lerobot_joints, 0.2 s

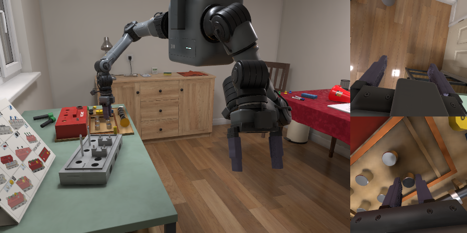R joints 68 86 -109 103 -49 -10 -41, 290 -521 37, 0 0 -100, -59 -81 0, 32. L joints -25 18 41 134 46 -108 9, 221 595 227, 16 41 -90, 98 -19 9, 94. Torso joints 576. Base. Camera 634 980 511, -45 -84 -31, -88 47 1
{"right_j1.pos": 67.6, "right_j2.pos": 86.5, "right_j3.pos": -109.1, "right_j4.pos": 102.9, "right_j5.pos": -49.4, "right_j6.pos": -10.1, "right_j7.pos": -40.6, "right_grip.pos": 34, "left_j1.pos": -25.5, "left_j2.pos": 17.7, "left_j3.pos": 40.9, "left_j4.pos": 134.2, "left_j5.pos": 46.2, "left_j6.pos": -107.7, "left_j7.pos": 9.1, "left_grip.pos": 100, "t1.pos": 575.7, "forward.pos": 0.0, "left.pos": 0.0, "turn_left.pos": 0.0}

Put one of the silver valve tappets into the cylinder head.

{"right_j1.pos": 67.6, "right_j2.pos": 86.5, "right_j3.pos": -109.1, "right_j4.pos": 102.9, "right_j5.pos": -49.4, "right_j6.pos": -10.1, "right_j7.pos": -40.6, "right_grip.pos": 26, "left_j1.pos": -25.4, "left_j2.pos": 17.7, "left_j3.pos": 40.9, "left_j4.pos": 134.2, "left_j5.pos": 46.2, "left_j6.pos": -107.7, "left_j7.pos": 9.1, "left_grip.pos": 100, "t1.pos": 575.7, "forward.pos": 0.0, "left.pos": 0.3, "turn_left.pos": 0.0}
